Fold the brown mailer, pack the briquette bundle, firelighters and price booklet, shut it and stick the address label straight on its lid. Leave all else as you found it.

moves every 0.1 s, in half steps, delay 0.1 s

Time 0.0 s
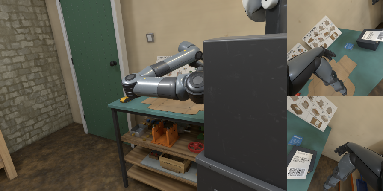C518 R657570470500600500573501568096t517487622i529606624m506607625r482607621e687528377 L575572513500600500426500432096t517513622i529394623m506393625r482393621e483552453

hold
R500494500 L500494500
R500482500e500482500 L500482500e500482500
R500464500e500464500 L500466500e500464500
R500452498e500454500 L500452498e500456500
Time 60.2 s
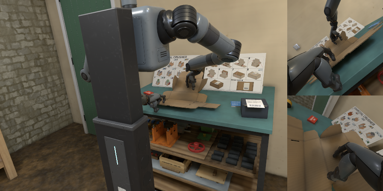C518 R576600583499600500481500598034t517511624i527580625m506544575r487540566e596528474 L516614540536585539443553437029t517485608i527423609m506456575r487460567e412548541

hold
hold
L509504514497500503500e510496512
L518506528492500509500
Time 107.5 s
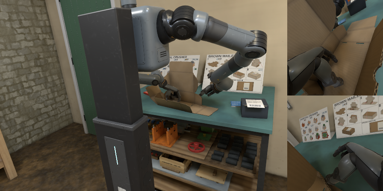C518 R587604552433561542556505583044t519504623i527583625m506544575r487540567e606521444 L540615561501600499402501481037t516493624i526422625m506456574r487460565e429549549

R461450432496500483500t499503501
R453464431493498484500t499504501 Li500497500
R445490415497498487500t499504500
R435514400502498490500t499503500 L493526503
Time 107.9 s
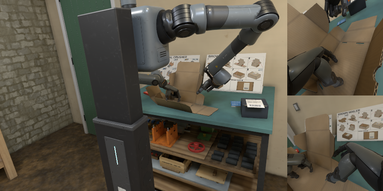C518 R579594535442569542557498582040t518507624i527583625m506544575r487540567e611495442 L540615561501600499402501481037t516492624i526422625m506456574r487460565e429549549

R433524394506498493500
R431528393507498495500 Lt501495500
R430530395509498496500 Li500499501
R438534407509498496500 Lm500500499
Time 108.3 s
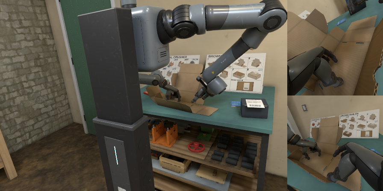C518 R565598512445571545557491582038t517509624i527583625m506544575r487540567e609495429 L540616561501600499402500481037t516492624i526422624m506456574r487460565e430549549

R460542438509500496500e493542486 Lr500500499
R483554476509500494500e497554514 Li500499500
R507566514509500494500 Lm500500499
R518564532507500495500 Li500499500
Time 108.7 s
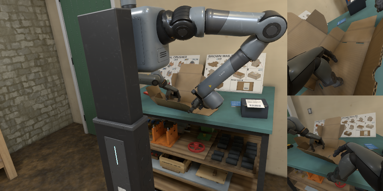C518 R557607501449569550556482581038t517509624i527583625m506544575r487540567e608504426 L540615561501600499402501481037t516492623i526421625m506456573r487460565e429549549

R513538525
hold
Lt501494500
hold
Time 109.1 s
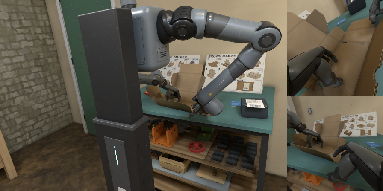C518 R559614504450569552555479581038t517509624i527583625m506544575r487540567e607513430 L540616561501600499402500481037t516492623i526421624m506456573r487460564e430549549

Li500500501
hold
R503504505 Lm500500499
R505504505 Lt501495500
Li500499500
Li500498500m500500501
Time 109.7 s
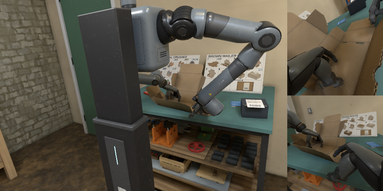C518 R559614504450569552556480581038t517509624i527583625m506544575r487540567e607513430 L540615561501600499402501481036t516492623i526422625m506456572r487460564e429549549

Lt501496500
Lr500500501
R511492494 Lm500500501
R532470474
R540442466
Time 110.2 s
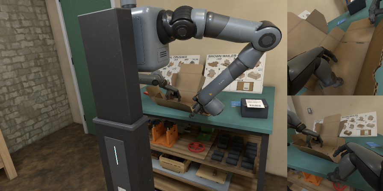C518 R560613504450569552556480581038t517509624i527583625m506544575r487540567e607512429 L540616561501600499402500481037t516492623i526421624m506456573r487460565e430549549

R531414478
R521412515495504503500
R519436565490512508500
R519468604485518513500e516484550 Le503506495
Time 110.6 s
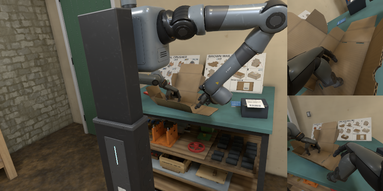C518 R567597500450570552557481580038t517509624i527583625m506544575r487540567e607495420 L540616561501600499402500481037t516492623i526421624m506456573r487460565e430549549

R520488625482520517500e525500585 Li500499501
R508500604484518515500
R475510540490514508500
R445520472498508500500
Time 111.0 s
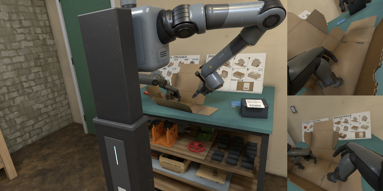C518 R570593522450570551568496573038t517510624i527583625m506544575r487540567e610494434 L540616561501600499402501481037t516492623i526422624m506456573r487460565e429549549

R422526426503504495500
R413530408508502491500
R412530405508500491500
R423534418508500491500e483568482
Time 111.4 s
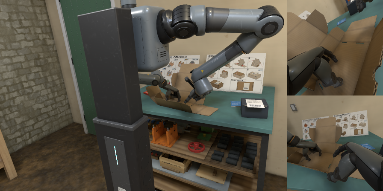C518 R555598510454571554571492570037t517510624i527583625m506544575r487540567e609502432 L540616561501600499402501481037t516492623i526422624m506456573r487460565e429549549

R448544448508500493500e484568499
R479556481508500493500e482566508
R509568514508500491500e484560519
R523560527508500493500e487544522
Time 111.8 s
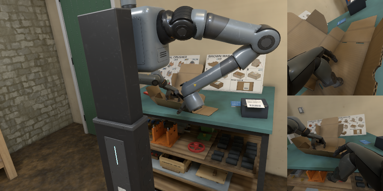C518 R543606498459570559570484569037t517510624i527583625m506544575r487540567e606517430 L540616561501600499402501481036t516492623i526422625m506456573r487460565e429549549

R516532520
R507510508
hold
hold
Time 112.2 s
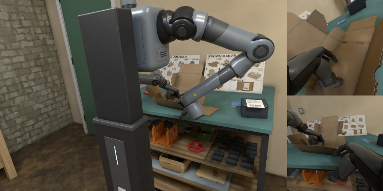C518 R546614501461569561570479568037t517510624i527583625m506544575r487540567e604523433 L540616561501600499402501481037t516492623i526422625m506456573r487460565e429549549

R503498503t500503500i500496500
R507496508
R521498525500498498500t500503500i500496500
R535498546t500503500i500495500
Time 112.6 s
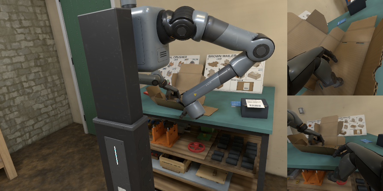C518 R546614501461569561570479568034t517511624i527580625m506544575r487540567e604522433 L540616561501600499402501481037t516492623i526422625m506456573r487460565e429549549

R534490560t500503500i500495500
R523482564500500500500t500503500i500494500
R509482565t500504500i500494500
R495486562t500504500i500494500e502502537
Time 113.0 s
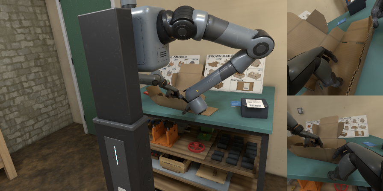C518 R552612512461569561569478569027t517515624i526573625m506544575r487540567e606519437 L540616561501600499402501481037t516492623i526422625m506456573r487460565e429549549

R485492552t500504500i500495500e498510538
R476498544t500505500i500497501e495516534
R474500535498500502500t500505500i500499501
R475502529497500503500t500505500i500501502
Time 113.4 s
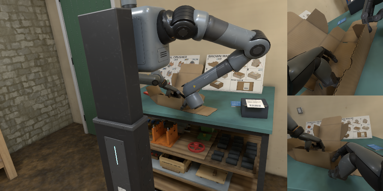C518 R550610521462569561569478568015t517519624i525558623m506544575r487540567e606521443 L540616562501600500402501481035t515491623i526424624m506456573r487460565e429549549

R483502523495498505500t500505500i500502503
R488504520495498505500t500506500i500503503
R492504517495500505500t500506500i500502503
R493504513495500505500t500506500i500501502 L495524497
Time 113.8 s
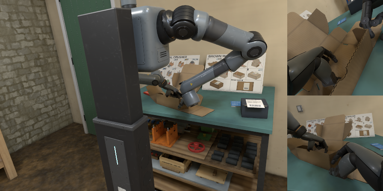C518 R546610525459570559570482569005t517525624i524550623m506544575r487540567e605522447 L540615562501600500402501481034t515490623i526423624m506456573r487460565e429549549

R496504509495498505500t500506500i500502502
R496504507495498505500t499506500 L495526497
R497504505495500505500t500506500
R497506505495500505500t500507499
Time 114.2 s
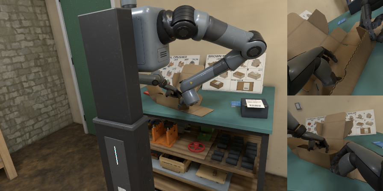C518 R546610526457570557570487570000t517532624i523545623m506544575r487540567e606521448 L540615562501600500402501481034t515490623i526422624m506456573r487460565e429549549

Rt500507499
Rt500508500
hold
Rt501505498i500502501
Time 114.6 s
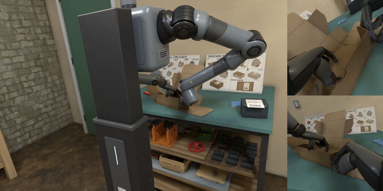C518 R545610525455570555571490570000t516535624i523546623m506544575r487540567e606520448 L540615562501600500402501481034t515489623i526422624m506456573r487460565e429549549

Rt501507497i500501500m500500498r500500498
hold
Rt501508498m500500498r500500498
R501502504500500498500t501499500i501510503
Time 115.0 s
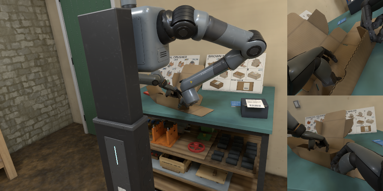C518 R545610525455570555571490570000t516536624i523546623m506544573r487540565e606520448 L540615562501600500402501481034t515489623i526422624m506456573r487460565e429549549

R502502502502500498500t501484501i502520504m500500501r500500501
R506502501t501476500i503537503m500500502r500500502
R511500498t500476499i503534502
R517498496t500486499i503533501
